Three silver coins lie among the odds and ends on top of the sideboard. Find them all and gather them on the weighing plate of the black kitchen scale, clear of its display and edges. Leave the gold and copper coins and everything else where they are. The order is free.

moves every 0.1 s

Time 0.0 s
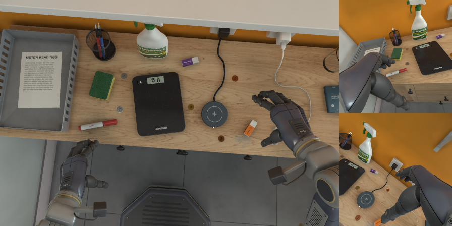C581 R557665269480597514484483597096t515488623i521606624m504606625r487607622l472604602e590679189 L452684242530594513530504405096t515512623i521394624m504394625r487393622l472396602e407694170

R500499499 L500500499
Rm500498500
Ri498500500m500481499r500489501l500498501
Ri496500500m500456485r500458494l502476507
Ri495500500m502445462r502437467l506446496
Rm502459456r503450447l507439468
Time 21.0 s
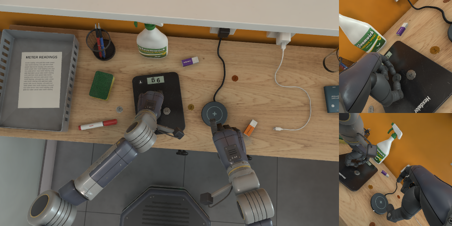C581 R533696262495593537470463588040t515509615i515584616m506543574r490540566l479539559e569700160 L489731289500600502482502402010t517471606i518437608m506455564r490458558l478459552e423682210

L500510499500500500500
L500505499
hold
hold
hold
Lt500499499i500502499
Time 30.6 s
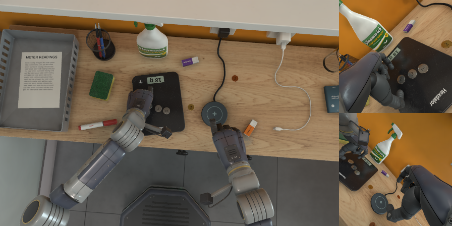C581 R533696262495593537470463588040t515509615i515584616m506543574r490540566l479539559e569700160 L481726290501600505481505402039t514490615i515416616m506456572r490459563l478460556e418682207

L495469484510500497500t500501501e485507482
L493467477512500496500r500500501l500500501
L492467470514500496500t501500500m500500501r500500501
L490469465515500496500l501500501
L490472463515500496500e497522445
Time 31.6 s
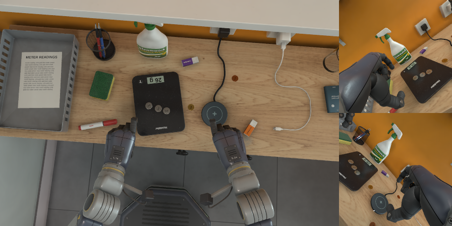C581 R533696262495593537470463588040t515509615i515584616m506543574r490540566l479539559e570700160 L473698263512590543485544412040t515491616i515415617m506456574r490460566l478461559e412697167

L499500496e498500498
hold
hold
hold
hold
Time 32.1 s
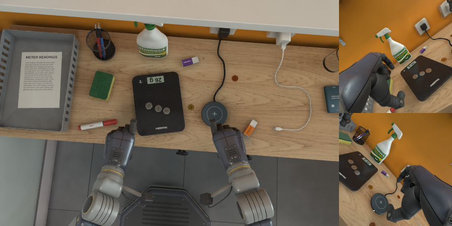C581 R533696262495593537470463588040t515509615i515584616m506543574r490540566l479539559e569700160 L473698263512590542485544411040t515491616i515415617m506456574r490460566l478461559e411696167

hold
hold
hold
hold
hold
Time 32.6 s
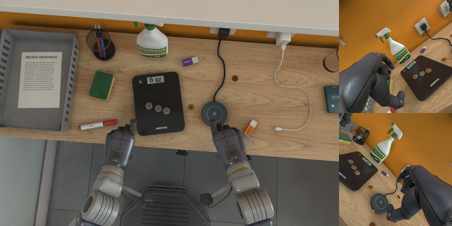C581 R533696262495593537470463588040t515509615i515584616m506543574r490540566l479539559e569700160 L473699262512590542485544411040t515491616i515415617m506456574r490460566l478461559e411696167

done
